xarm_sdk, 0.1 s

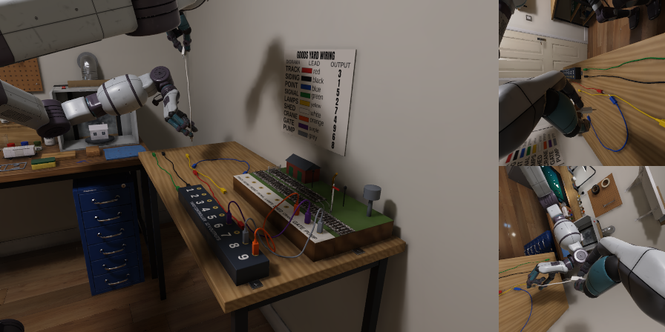R 734 372 458, 36 26 -90, -58 81 0, 0, tips 24 44 153, 27 70 155, 9 56 78. L 757 416 144, 64 -32 -70, 54 83 11, 18, tips 21 -31 153, 23 -85 155, 8 -54 93. Base. Camera 417 -832 445, 41 85 -33, 90 -43 1
right.set_servo_cartesian([733.9, 371.5, 457.9, 179.9, 26.0, -144.3])
right.set_gripper_position(0)
right.move_thumb(24.5, 43.7, 153.0)
right.move_index(26.7, 69.8, 155.0)
right.move_middle(9.0, 56.0, 78.5)
left.set_servo_cartesian([757.4, 415.7, 144.5, 170.8, 44.5, 140.4])
left.set_gripper_position(126)
left.move_thumb(21.5, -31.3, 153.2)
left.move_index(22.5, -84.6, 154.9)
left.move_middle(8.1, -54.0, 92.9)
base.move(0.0, 0.0, 0.0)

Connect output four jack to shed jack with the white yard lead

right.set_servo_cartesian([733.8, 371.5, 458.0, 179.8, 26.0, -144.3])
right.move_thumb(28.6, 63.8, 146.3)
right.move_index(28.5, 49.4, 146.6)
right.move_middle(9.0, 55.2, 78.8)
left.set_servo_cartesian([754.3, 413.8, 142.5, 170.8, 44.5, 140.4])
left.set_gripper_position(88)
left.move_thumb(21.5, -36.3, 153.2)
left.move_index(23.5, -79.6, 154.9)
left.move_middle(8.5, -54.4, 92.4)
base.move(0.0, -0.2, 0.0)
